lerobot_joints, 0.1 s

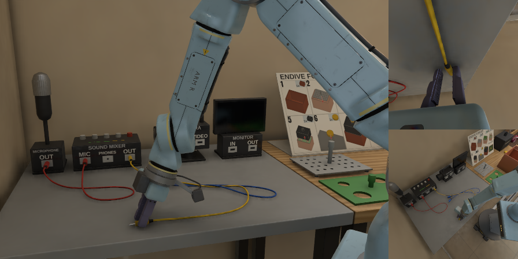R joints -6 38 0 120 65 22 -124, 534 113 15, 21 33 -92, -84 54 0, 21. Torso joints 452. Camera 62 598 372, 56 -79 -24, -82 -58 0
{"j1.pos": -6.1, "j2.pos": 38.3, "j3.pos": 0.3, "j4.pos": 120.1, "j5.pos": 64.9, "j6.pos": 21.9, "j7.pos": -123.8, "grip.pos": 29, "t1.pos": 452.4}

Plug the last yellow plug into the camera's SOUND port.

{"j1.pos": -6.1, "j2.pos": 38.3, "j3.pos": 0.3, "j4.pos": 120.1, "j5.pos": 65.0, "j6.pos": 21.9, "j7.pos": -123.8, "grip.pos": 0, "t1.pos": 452.4}
